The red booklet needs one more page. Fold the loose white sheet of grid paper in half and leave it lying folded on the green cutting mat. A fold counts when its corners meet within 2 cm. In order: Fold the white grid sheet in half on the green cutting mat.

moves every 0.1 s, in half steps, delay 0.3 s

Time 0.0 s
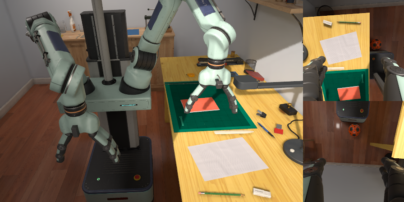C531 R447632379500600500600500502152t500408677i515590678m485590678e403547455 L557623432500600500400500498152t500592677i515409678m485409678e531519509

hold
R496500502t500501500 L498506499t500499500i500501500m500501500
R492500503t500505502i500496501m500496501 L494516498500498500500t500494502i500504502m500504502
R486500507t500501500i500499500m500499500 L490534496500496503500t500498500i500502500m500502500
R479498509t500504500i500496500m500496500 L487552494499494504500t500496500i500504500m500504500
R471500512i500497499m500497499 L484566491499494504500t500497499
R463500515t500503499i500496499m500496499 L479576490499492504500i500503499m500503499
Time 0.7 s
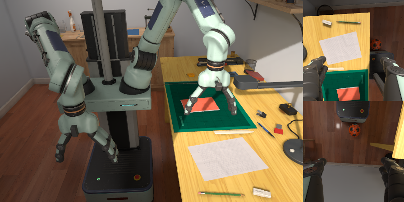C531 R445632380500600500600500502152t500411678i515588679m485588679e402545455 L556627431499600500400499496152t500588678i515412679m485412679e531520507

R456500517t500503499i500496499m500496499 L477580490499492504500t500497499i500504499m500504499
R452498519t500503500i500495500m500495500 L478580489499492504500t500497500i500504500m500504500
R452500522t500504500i500495500m500495500 L478580489499492504500t500496500i500505500m500505500
R452500522t500504500i500495500m500495500 L478580489499492504500t500497500i500505500m500505500
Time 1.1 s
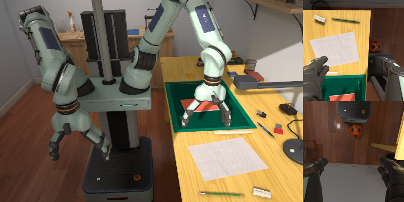C531 R437632383500600500600500502146t500415677i515583678m485583678e396540458 L552643429496600500400496491146t500585677i515417678m485417678e533523499

R452500522i500495500m500495500 L478580492499492504500t500497500i500505500m500505500
R450498520t500503500i500496500m500496500 L478580492497492503500t500497500i500505500m500505500
R450498520t500503500i500495500m500495500 L479578490497492503500t500497500i500505500m500505500
R452500519t500504500i500496500m500496500 L484572491497492503500t500497500i500505500m500505500
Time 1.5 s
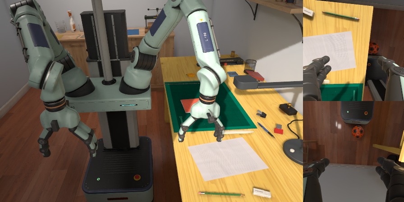C531 R427632387500600500600500502134t500420677i515576678m485576678e388534462 L547660426492600500401492485135t500580677i515423678m485423678e536530489

R453500520t500506500i500495500m500495500 L488564495t500495500i500505500m500505500
R452500519t500504500i500496500m500496500 L494556498499498502500i500505500m500505500
R453500520t500505500i500495500m500495500 L496546499t500494500i500505500m500505500
R455500519i500495500m500495500 L498536499t500497500i500504500m500504500
